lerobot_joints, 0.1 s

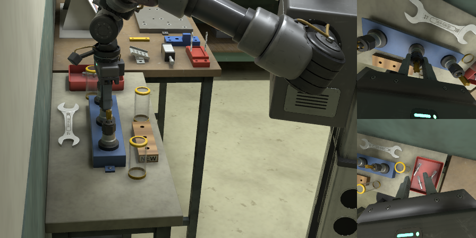R joints 110 35 -111 89 -56 12 103, 651 -221 179, 30 30 -90, 71 -71 0, 34. L joints 114 0 -128 88 -53 25 22, 551 58 100, 0 0 -100, 41 -91 0, 29. Torso joints 730. Base. Camera 210 1352 786, 10 -87 -48, -99 -15 7
{"right_j1.pos": 110.3, "right_j2.pos": 35.2, "right_j3.pos": -110.6, "right_j4.pos": 89.0, "right_j5.pos": -56.1, "right_j6.pos": 11.9, "right_j7.pos": 103.3, "right_grip.pos": 31, "left_j1.pos": 114.1, "left_j2.pos": 0.4, "left_j3.pos": -128.0, "left_j4.pos": 88.1, "left_j5.pos": -53.0, "left_j6.pos": 25.3, "left_j7.pos": 22.3, "left_grip.pos": 27, "t1.pos": 729.7, "forward.pos": 0.0, "left.pos": 0.0, "turn_left.pos": 0.0}

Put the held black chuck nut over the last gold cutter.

{"right_j1.pos": 110.4, "right_j2.pos": 35.2, "right_j3.pos": -110.5, "right_j4.pos": 89.0, "right_j5.pos": -56.2, "right_j6.pos": 12.1, "right_j7.pos": 103.3, "right_grip.pos": 31, "left_j1.pos": 114.3, "left_j2.pos": 0.3, "left_j3.pos": -128.2, "left_j4.pos": 88.1, "left_j5.pos": -52.8, "left_j6.pos": 25.5, "left_j7.pos": -8.1, "left_grip.pos": 0, "t1.pos": 728.4, "forward.pos": 0.0, "left.pos": 0.0, "turn_left.pos": 0.0}
